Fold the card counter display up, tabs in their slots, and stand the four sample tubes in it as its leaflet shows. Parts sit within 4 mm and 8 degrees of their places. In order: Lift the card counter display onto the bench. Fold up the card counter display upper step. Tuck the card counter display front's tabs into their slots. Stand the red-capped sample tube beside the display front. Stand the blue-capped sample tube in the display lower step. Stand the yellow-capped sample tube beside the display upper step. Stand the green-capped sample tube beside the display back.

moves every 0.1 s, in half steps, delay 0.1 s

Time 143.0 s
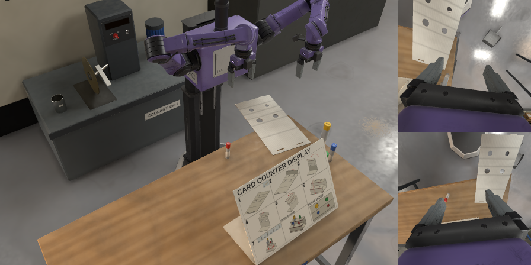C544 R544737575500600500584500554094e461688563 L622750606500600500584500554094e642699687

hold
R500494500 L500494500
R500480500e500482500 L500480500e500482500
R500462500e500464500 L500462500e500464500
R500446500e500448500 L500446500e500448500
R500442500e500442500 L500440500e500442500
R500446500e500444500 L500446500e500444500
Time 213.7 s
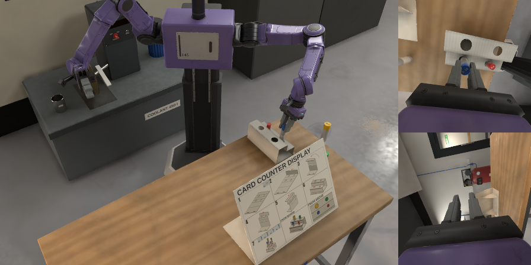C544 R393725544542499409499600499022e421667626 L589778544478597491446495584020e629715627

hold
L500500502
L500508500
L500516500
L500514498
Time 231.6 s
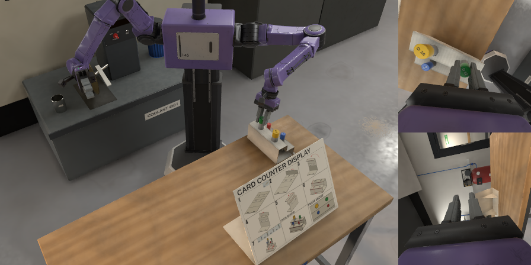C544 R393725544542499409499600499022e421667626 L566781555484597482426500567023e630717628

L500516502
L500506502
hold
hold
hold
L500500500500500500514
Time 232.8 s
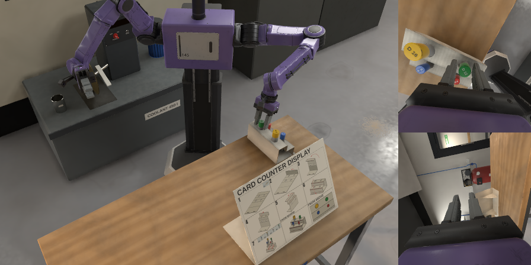C544 R393725544542499409499600499022e421667626 L566783555484597482426500567037e630717628

L500386515
L500388531
L504402550
L507418562
L506444551
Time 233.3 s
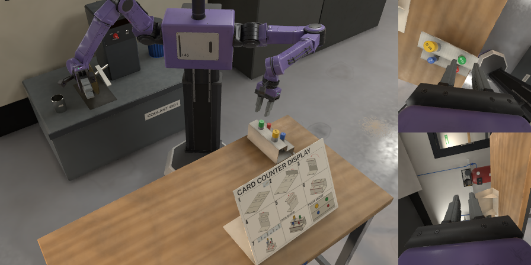C544 R393725544542499409499600499022e421667626 L567763560484597481426501567037e632718634

hold
L501488513
hold
hold
hold
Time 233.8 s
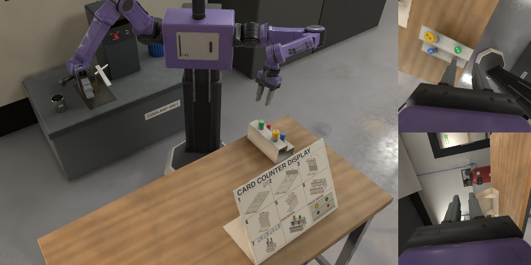C544 R393725544542499409499600499022e421667626 L567758565484597482426500567037e632720636

hold
hold
hold
hold
hold
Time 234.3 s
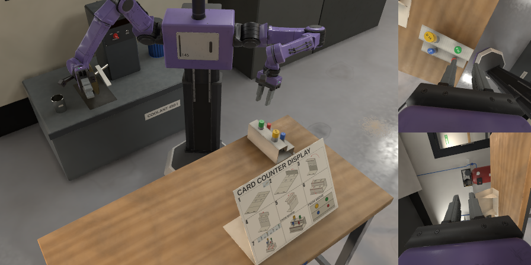C544 R393725544542499409499600499022e421667626 L567758565484597482426500567037e632720636

hold
hold
hold
hold
hold
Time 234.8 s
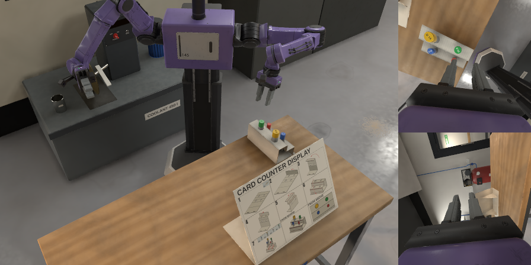C544 R393725544542499409499600499022e421667626 L567758565484597482426500567037e632720636

done
